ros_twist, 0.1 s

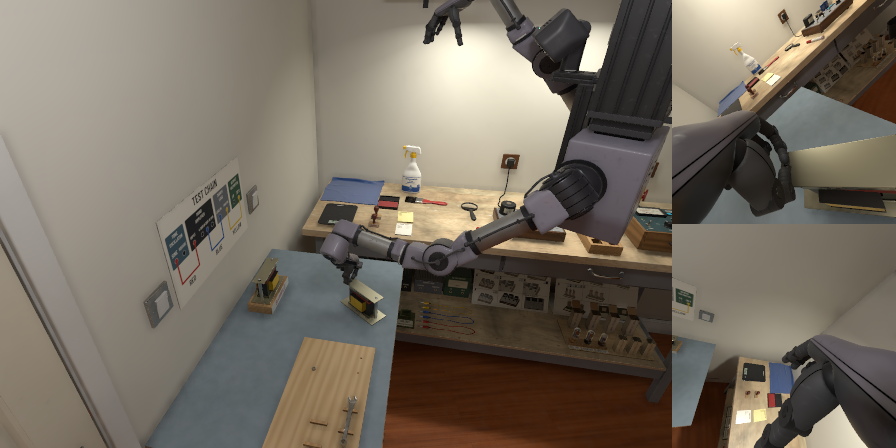R 555 -37 1726, 0 0 -100, 100 0 0, 96, tips 15 -12 123, 26 105 124, 5 106 125, -16 106 122, -40 102 103. L 588 381 989, 1 0 -100, -34 94 -1, 0, tips 16 -34 108, 21 -53 110, 5 -45 63, -12 -43 56, -28 -40 51. Base. Camera -132 1225 1857, 59 -63 -50, -74 -67 -2

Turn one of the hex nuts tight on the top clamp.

right_twist: {linear: {x: 0.000, y: 0.000, z: 0.000}, angular: {x: 0.00, y: 0.00, z: 0.00}}
right_gripper: {position: 0.096}
right_thumb: {thumb_x: 0.000, thumb_y: 0.000, thumb_z: 0.000}
right_index: {index_x: 0.000, index_y: 0.000, index_z: 0.000}
right_middle: {middle_x: 0.000, middle_y: 0.000, middle_z: 0.000}
right_ring: {ring_x: 0.000, ring_y: 0.000, ring_z: 0.000}
right_little: {little_x: 0.000, little_y: 0.000, little_z: 0.000}
left_twist: {linear: {x: 0.003, y: 0.003, z: 0.002}, angular: {x: 0.00, y: 0.01, z: 0.11}}
left_gripper: {position: 0.000}
left_thumb: {thumb_x: 0.000, thumb_y: 0.000, thumb_z: 0.000}
left_index: {index_x: 0.000, index_y: 0.000, index_z: 0.000}
left_middle: {middle_x: 0.000, middle_y: 0.000, middle_z: 0.000}
left_ring: {ring_x: 0.000, ring_y: 0.000, ring_z: 0.000}
left_little: {little_x: 0.000, little_y: 0.000, little_z: 0.000}
cmd_vel: {linear: {x: 0.000, y: 0.000}, angular: {z: 0.00}}
